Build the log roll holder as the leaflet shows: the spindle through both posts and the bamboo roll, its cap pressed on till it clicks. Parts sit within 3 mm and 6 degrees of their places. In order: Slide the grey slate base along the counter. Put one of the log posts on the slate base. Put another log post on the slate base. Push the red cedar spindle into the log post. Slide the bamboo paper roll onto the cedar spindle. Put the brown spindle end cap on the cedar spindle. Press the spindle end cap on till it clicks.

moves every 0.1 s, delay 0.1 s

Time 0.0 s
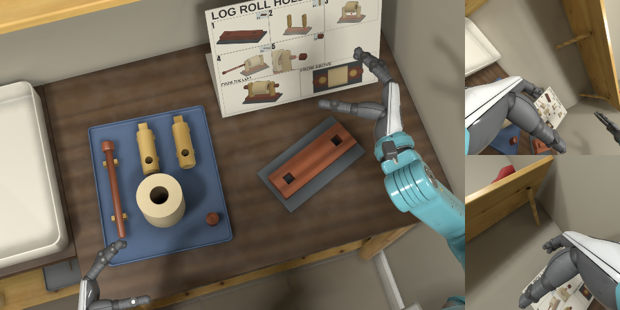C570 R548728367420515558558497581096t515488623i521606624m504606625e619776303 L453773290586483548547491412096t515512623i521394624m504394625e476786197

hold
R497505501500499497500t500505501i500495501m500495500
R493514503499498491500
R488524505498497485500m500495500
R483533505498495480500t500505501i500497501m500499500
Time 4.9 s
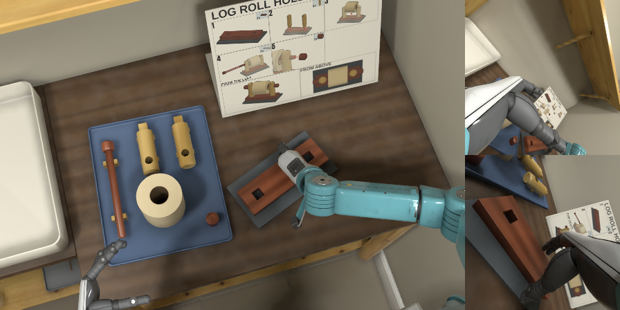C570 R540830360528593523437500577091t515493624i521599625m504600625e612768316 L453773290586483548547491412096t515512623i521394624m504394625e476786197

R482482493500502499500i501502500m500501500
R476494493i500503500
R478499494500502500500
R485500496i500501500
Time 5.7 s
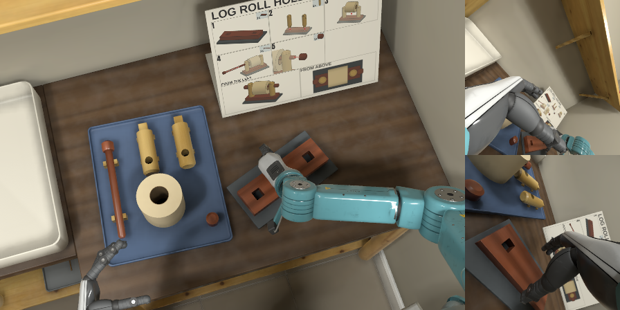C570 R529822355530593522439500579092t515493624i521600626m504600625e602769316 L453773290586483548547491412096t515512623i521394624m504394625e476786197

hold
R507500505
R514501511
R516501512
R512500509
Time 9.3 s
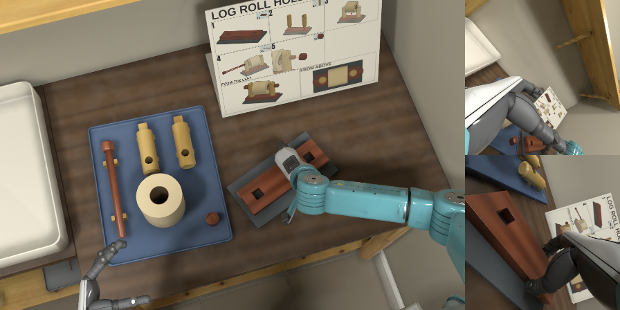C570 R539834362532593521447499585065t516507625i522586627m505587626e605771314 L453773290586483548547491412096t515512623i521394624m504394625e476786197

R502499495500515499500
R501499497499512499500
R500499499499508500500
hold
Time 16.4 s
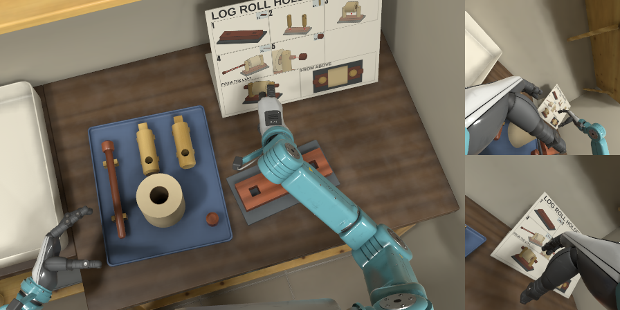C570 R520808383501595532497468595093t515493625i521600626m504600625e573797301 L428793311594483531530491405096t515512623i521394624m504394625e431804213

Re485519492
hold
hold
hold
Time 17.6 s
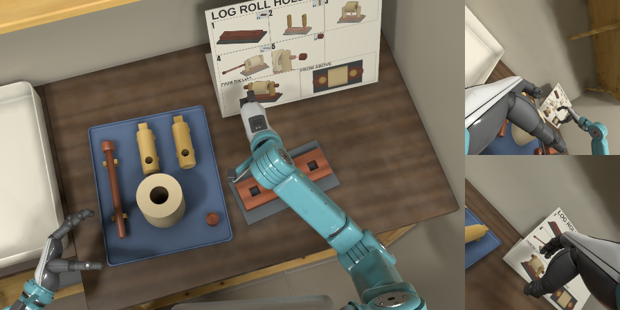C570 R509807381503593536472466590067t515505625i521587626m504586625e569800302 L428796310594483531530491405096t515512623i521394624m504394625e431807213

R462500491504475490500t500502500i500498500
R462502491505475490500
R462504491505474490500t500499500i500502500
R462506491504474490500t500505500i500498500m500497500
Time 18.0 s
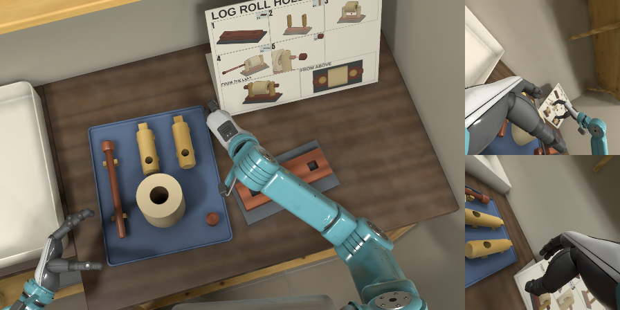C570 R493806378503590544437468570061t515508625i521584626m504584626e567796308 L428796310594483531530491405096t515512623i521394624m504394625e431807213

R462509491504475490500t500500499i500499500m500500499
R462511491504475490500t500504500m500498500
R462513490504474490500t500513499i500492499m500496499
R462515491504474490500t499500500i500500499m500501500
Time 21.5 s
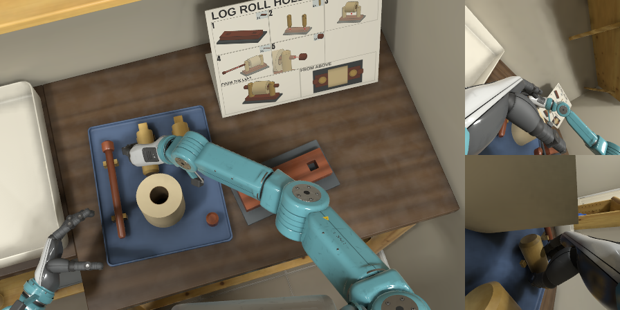C570 R448836376489583554402500479035t517523625i522572626m504573627e534774320 L428796310594483531530491405096t515512623i521394624m504394625e430807213

Rt502521496i499486498m500486498
Rt502527494i498485497m500485496
Rt502530493i499484496m501485495
Rt501531493
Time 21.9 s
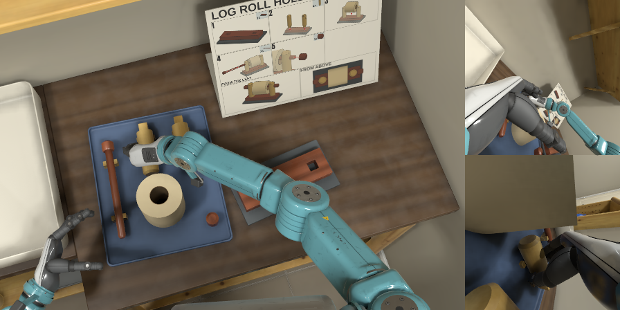C570 R448836375488583554402500479033t517522626i521569627m503570628e534774320 L428796310594483531530491405096t515512623i521394624m504394625e430807213

hold
hold
hold
Rt498506498i499488497m501488496
Rt499502499i500496499m500496499
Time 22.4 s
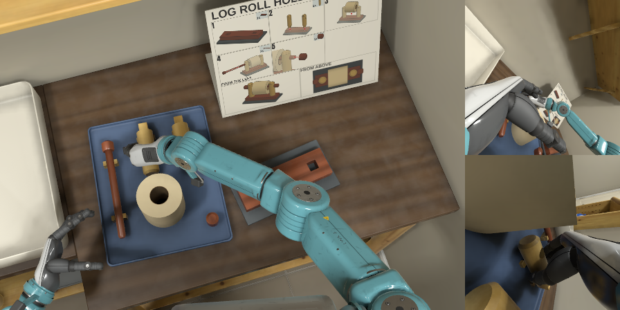C570 R448836375489583554402500479033t517523627i522570627m504571628e534774320 L428796310594483531530491405096t515512623i521394624m504394625e430807213

Rt501500500i500501500m500501500
R502500500t501501500i500503500m500502500
R502493496t501500500i500503500m500502500e510498507
R502486491t500498500i500502500m500502500e517496511
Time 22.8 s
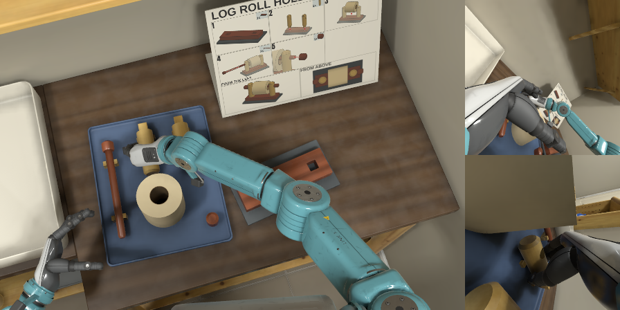C570 R448836375489583554402501479037t517521627i522572627m504573628e534774320 L428796310594483531530491405096t515512623i521394624m504394625e430807213

R502481488t500495499i500504499m500504499e519496511
R502480486t499493498i499507498m500507498e518497509
R502482488t499492498i499510499m500510498e514498506
R502485490t499492499i500509500m500510499
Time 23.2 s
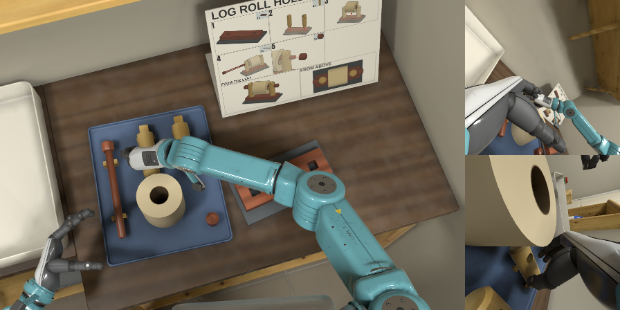C570 R449827370489583554402500479050t516514625i521579625m504580626e543773325 L428796310594483531530491405096t515512623i521394624m504394625e430807213

R502491494t499495499i500505500m500505499
Rt499498500m500501500
hold
Rm500499500
Rt500501500
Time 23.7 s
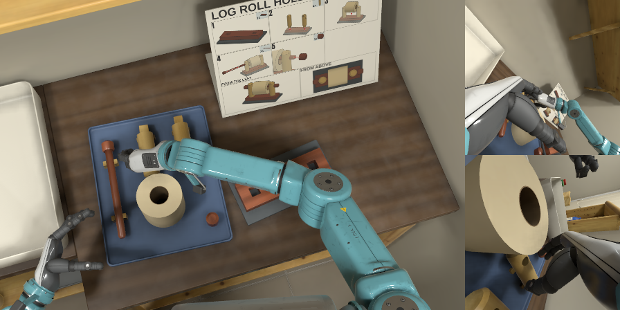C570 R450825368489583554402500479060t515509625i521584625m504584626e545773326 L428796310594483531530491405096t515512623i521394624m504394625e430807213

Ri500499500
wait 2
R500493500
R500485499
R501480498
R501483498
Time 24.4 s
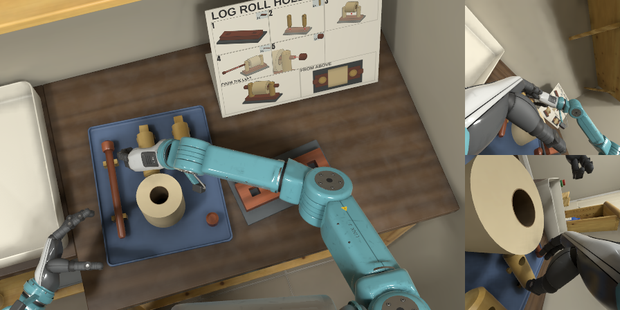C570 R449821368489583554402500479059t515510625i521583625m504584625e545772326 L428796310594483531530491405096t515512623i521394624m504394625e430807213

R501499498501499501500
R500516498
R501521499500500500500
R500515499
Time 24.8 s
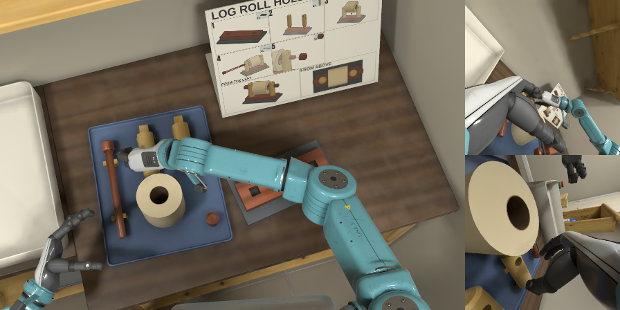C570 R450822367488583555402500478059t515510625i521583625m504584625e546773326 L428796310594483531530491405096t515512623i521394624m504394625e430807213

R500508499
hold
hold
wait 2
R499508505
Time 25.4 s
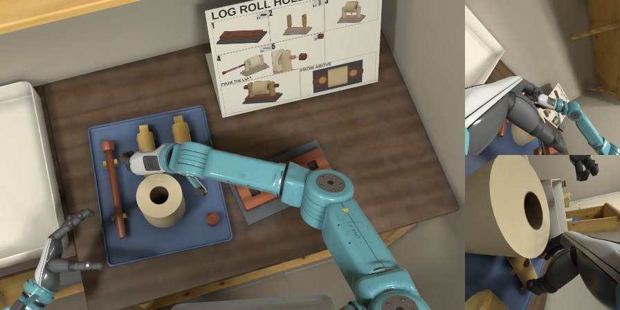C570 R450825367488583555402500479059t515510625i521583625m504584625e546774325 L428796310594483531530491405096t515512623i521394624m504394625e430807213

R497515510
R497519513
R497518512
R498518511
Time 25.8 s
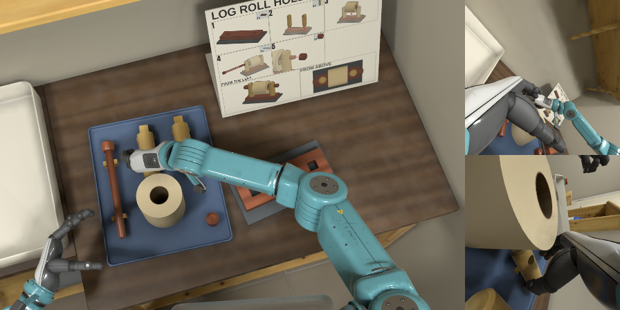C570 R449831371488583555402500479059t515510625i521583625m504584625e541774323 L428796310594483531530491405096t515512623i521394624m504394625e430807213

R498515510e484496495
R498509506e489495498
hold
hold
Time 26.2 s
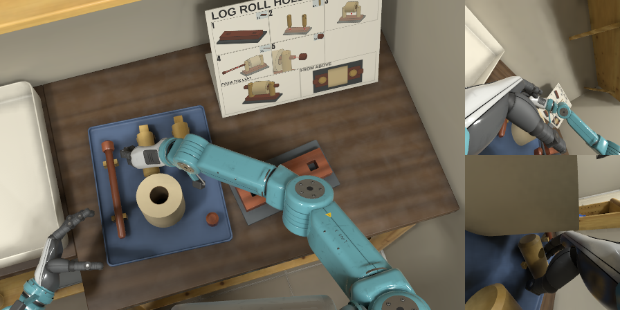C570 R448836374488583555402500478059t515510625i521583625m504584625e536773322 L428796310594483531530491405096t515512623i521394624m504394625e430807213

hold
hold
Rt501507500i500493500m500493500
Rt502520500i501487501m500488501
Rm500488501
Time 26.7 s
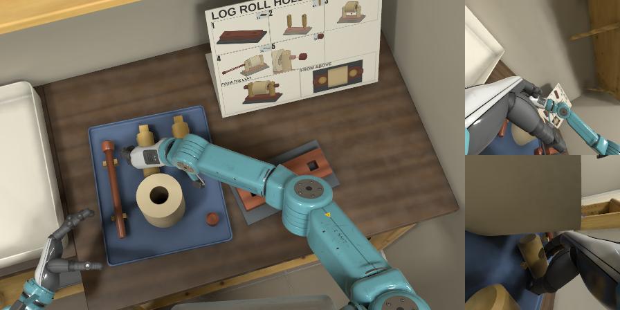C570 R448836374488583555402500479056t516511625i521582626m504583625e536773322 L428796310594483531530491405096t515512623i521394624m504394625e430807213

Ri500487500m500487500
Rt501512499i499488499m500486499
Rt501517497i499485497m501485497
Rt501522496
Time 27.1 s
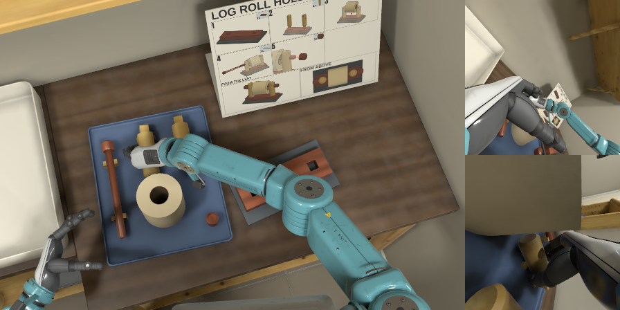C570 R448836374488583555402500479034t517522626i522570627m503571627e536773322 L428796310594483531530491405096t515512623i521394624m504394625e430807213

Rt501525495
Rt500527494
Rt499529493
hold
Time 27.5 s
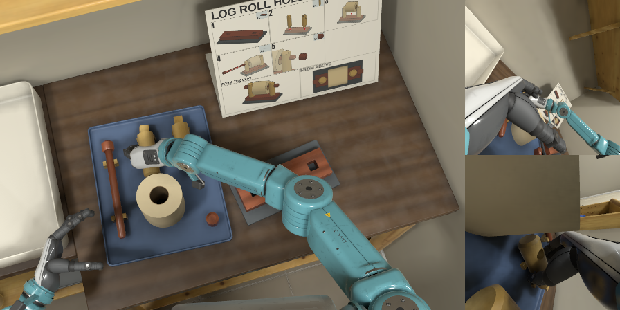C570 R448836374488583555402500479033t517522626i522569627m504570628e536773322 L428796310594483531530491405096t515512623i521394624m504394625e430807213

hold
R500489500
R501476500
R504465500498501501500e517485516
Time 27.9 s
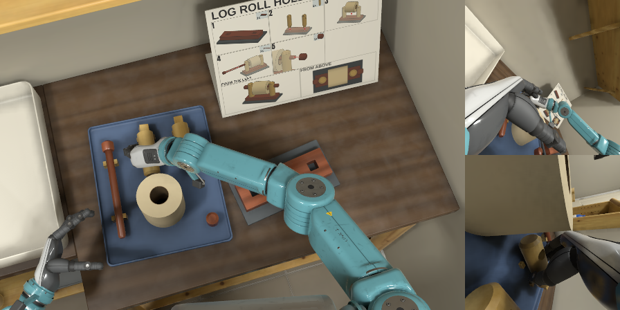C570 R448833374488583555402500479033t517523626i522570627m504571628e537772323 L428796310594483531530491405096t515512623i521394624m504394625e430807213

R510460500495503502500
R521457499490506504500
R533456498485509506500
R543459499482511507500
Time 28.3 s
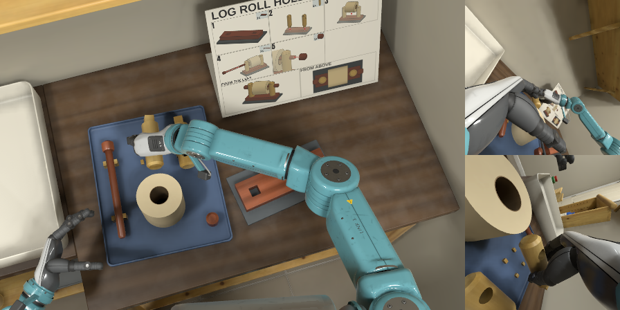C570 R455816374488587547401494486033t517523626i522570627m504571628e548766330 L428796310594483531530491405096t515512623i521394624m504394625e430807213

R547463498480513508500
R549467498478514508500
R551471498478514509500e552493499
R553476498477514509500
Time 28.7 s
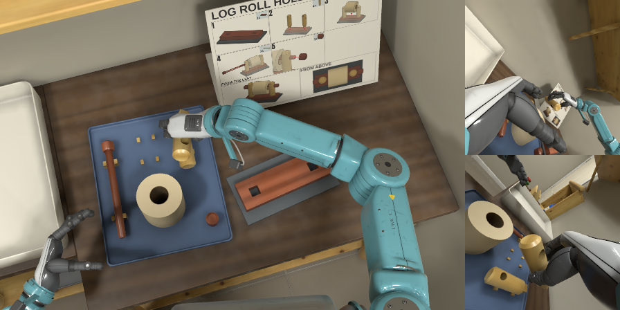C570 R475801372483596523402481508033t517523626i522570627m504571628e570764333 L428796310594483531530491405096t515512623i521394624m504394625e430807213

R553480498477514509500
R553485498477514509500
R553490498477514509500
R553494498477514509500
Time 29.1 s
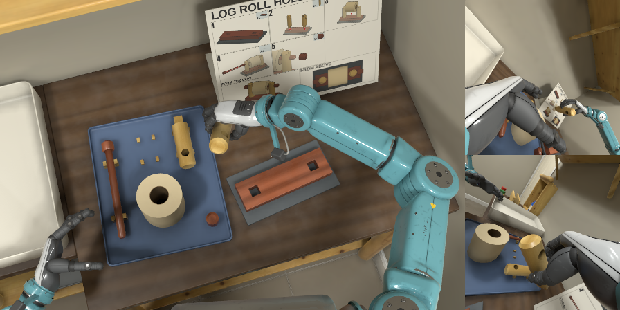C570 R500793369470595493411475539033t517523626i522570627m504571628e596762326 L428796310594483531530491405096t515512623i521394624m504394625e430807213

R554498498477514510500
R554503498478514510500
R553508498478514509500e536495473
R553513497477514508500
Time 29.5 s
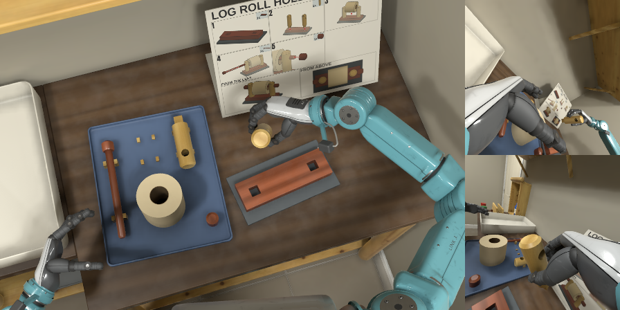C570 R522793367453583471426480564033t517523626i522570627m504571628e613761315 L428796310594483531530491405096t515512623i521394624m504394625e430807213

R553518497478514509500
R551525497479513509500
R546529497481512508500
R535530497485509505500
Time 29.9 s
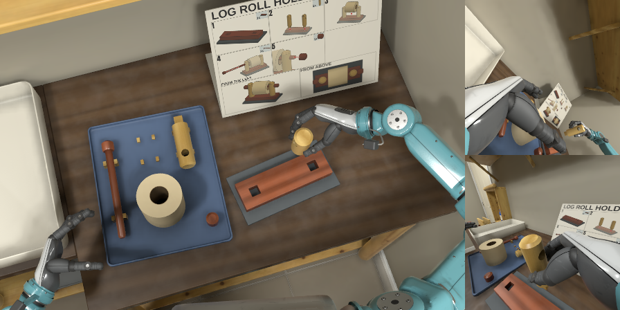C570 R541801365438567460440492580033t517523626i522570627m504571628e621761306 L428796310594483531530491405096t515512623i521394624m504394625e431807213

R523530498490506503500
R511527499495503502500
R503522500
R500513500
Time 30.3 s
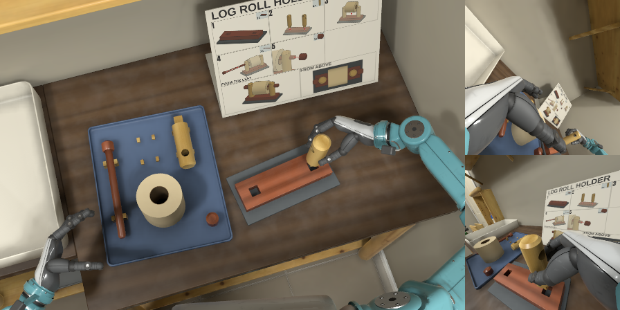C570 R550813365431558457447500585033t517523626i522570627m504571628e622766302 L428796310594483531530491405096t515512623i521394624m504394625e431807213

hold
hold
hold
hold
R500502500500495499500
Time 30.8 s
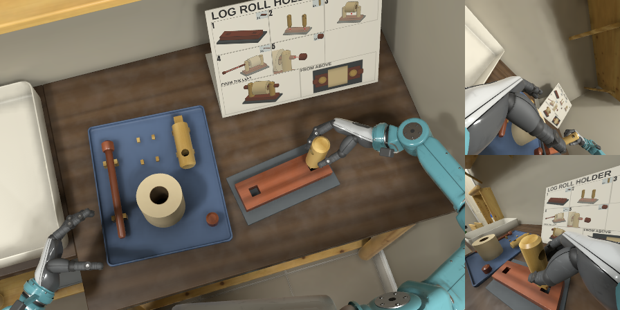C570 R550815364432559457447500585033t517523626i522570627m504571628e621767302 L428796310594483531530491405096t515512623i521394624m504394625e431807213

R500504500499490498500
R499505500499492499500
R500505500
R501505500
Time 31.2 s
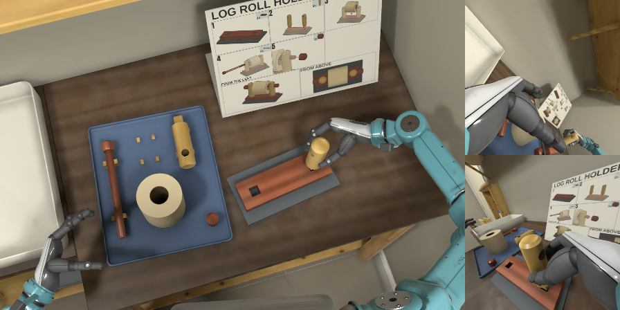C570 R550817364437559450439502579033t517523626i522570627m504571628e618769305 L428796311594483531530491405096t515512623i521394624m504394625e431807213

R500505500
hold
hold
hold
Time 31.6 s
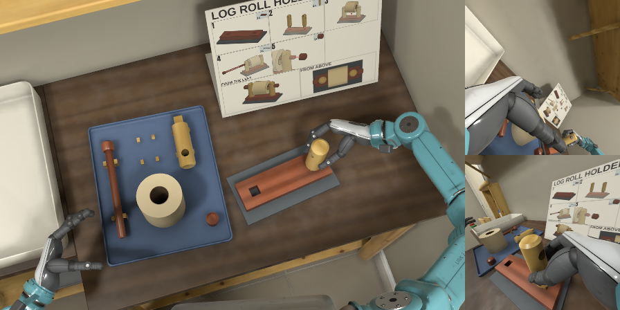C570 R550818364437559450439501579033t517523626i522570627m504571628e617770305 L428796310594483531530491405096t515512623i521394624m504394625e431807213

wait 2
R500504500e501498501
R500507500
R500508500
R500508500
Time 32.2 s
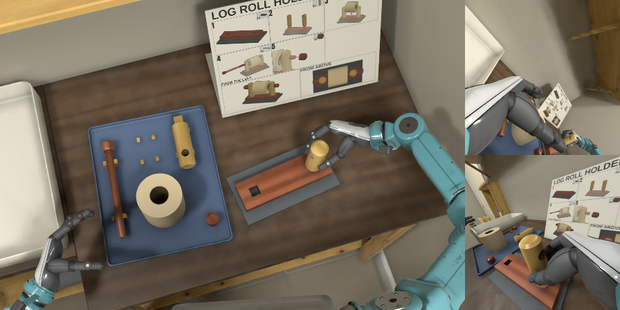C570 R550820364437559450439502579033t517523626i522570627m504571628e617770306 L428796310594483531530491405096t515512623i521394624m504394625e430807213

R500508500
R500507500
R500505500
hold
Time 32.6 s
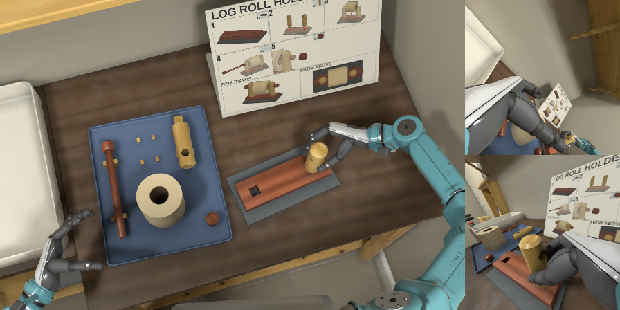C570 R550823364437559450439501579033t517523626i522570627m504571628e616771306 L428796310594483531530491405096t515512623i521394624m504394625e430807213

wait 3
Rt498504499i499494499m500493498
Rt500499500i500499500m500499500
Ri500501500m500501500
Rt500500499i500502500m500502500
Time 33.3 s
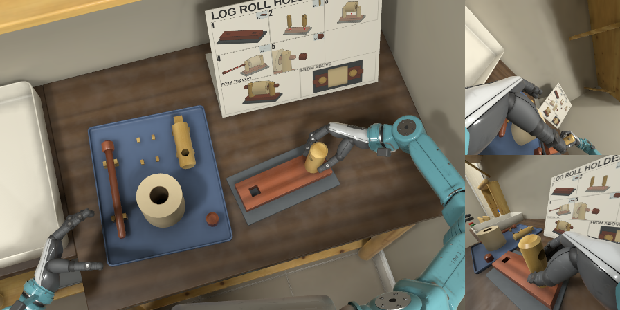C570 R550823364437559450439501579036t517520627i522570627m504571628e615772306 L428796310594483531530491405096t515512623i521394624m504394625e430807213

Rt500499500i500503500m500503500
Rt500498500i500503500m500503500
Rt499494499i500506499m500506499
Rt498493499i499509499m500509498
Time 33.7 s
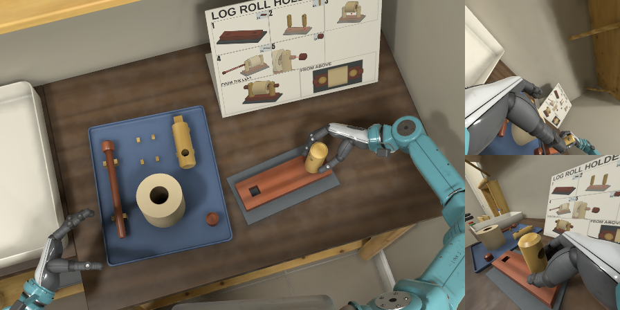C570 R550824364437559450439501579040t517519626i522573627m504574628e615772306 L428796310594483531530491405096t515512623i521394624m504394625e430807213

Rt498490498i499512499m500512498
Rm500508498
Ri500504499m500503499
hold
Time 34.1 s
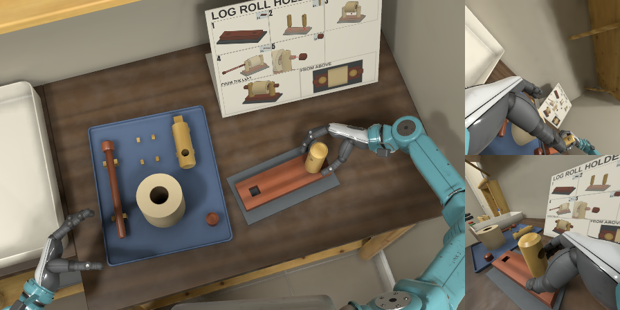C570 R550824364437559450439502579060t516510625i521585626m504586626e615772306 L428796310594483531530491405096t515512623i521394624m504394625e430807213

hold
hold
R504496503
R512489510
R516480515501500500500
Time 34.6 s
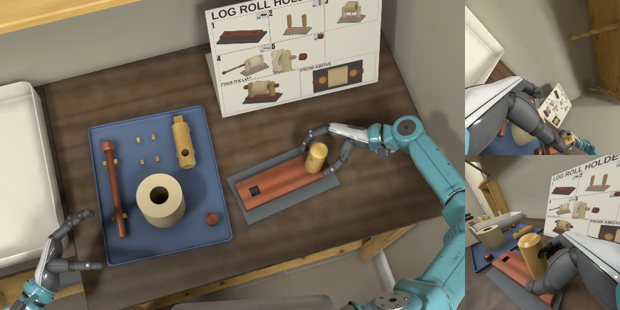C570 R550823364437559450439502579062t515508624i521585625m504586625e615771306 L428796310594483531530491405096t515512623i521394624m504394625e430807213

R515473516502499499500
R505463512506497498500
R488453506511494496500
R472447501516491494500
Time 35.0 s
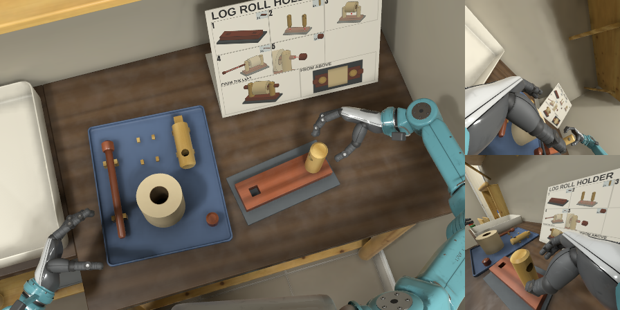C570 R556812371439562452438499578062t515508624i521585625m504586625e616767309 L428796311594483531530491405096t515512623i521394624m504394625e430807213

R463448499519490493500e503478508
R459454498522489493500
R456461498523488493500
R454470498524487492500
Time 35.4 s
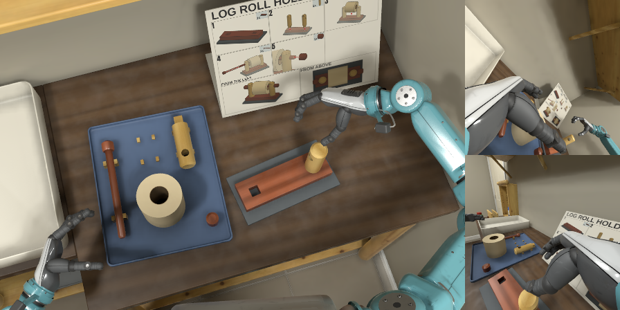C570 R540789371454582466424484564062t515508624i521585625m504586625e616757314 L428796310594483531530491405096t515512623i521394624m504394625e431807213

R453478498524487492500
R453486497524487492500
R454493497525487492500
R455502497525488492500
